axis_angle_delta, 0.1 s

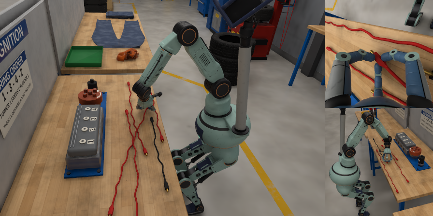R 345 -82 23, -21 -57 -80, 26 76 -60, 18, tips 0 -18 131, 14 6 132, -16 7 132. Base. Camera 514 1176 834, -17 -82 -54, -98 16 6

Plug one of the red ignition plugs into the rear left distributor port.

position: 0.0 0.0 2.0; rotation: -0.45 0.80 0.41 0.1; gripper: 0.2; thumb: 0.0 0.2 -0.1; index: -0.7 -0.2 -0.4; middle: 0.6 -0.1 -0.3
base: 0.0 0.0 0.0
